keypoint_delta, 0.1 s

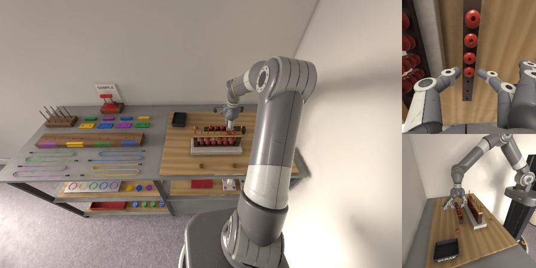R 165 696 666, 0 100 5, -1 -5 100, 36, tips 0 -30 176, 30 112 167, 0 29 178, -30 115 164. Base. Camera 774, 0 76 65, 100 0 0

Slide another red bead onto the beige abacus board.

R500469497499500496499499505t500500500i500512491m500499500r500508493 B500500500
